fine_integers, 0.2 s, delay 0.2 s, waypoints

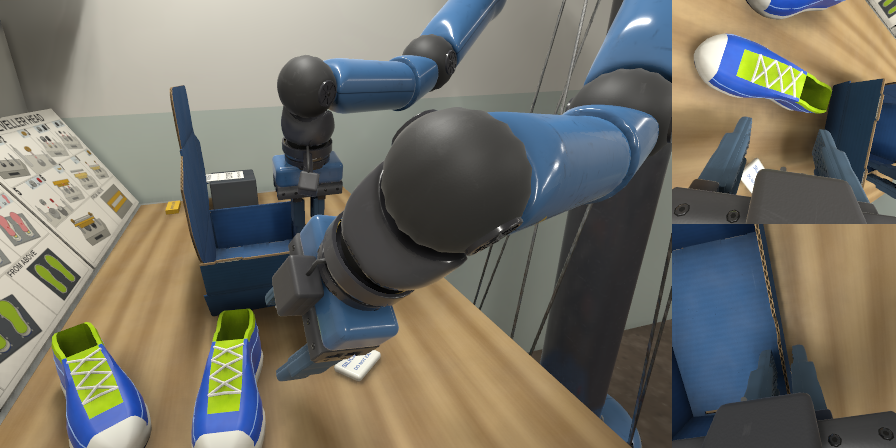R 594 83 91, 0 -26 -97, -100 0 0, 18. L 666 358 102, 36 -57 -74, 0 -79 61, 60. Base. Camera 698 667 322, -23 -91 -35, -96 26 -3
59396,8282,9146,20782,-20845,2784,1760,66621,35776,10156,24475,1549,4547,5999,0,0,0

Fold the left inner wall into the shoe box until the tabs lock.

59396,8282,13146,20744,-20805,2772,1759,66709,35766,10197,24536,1515,4631,5919,-1,0,5
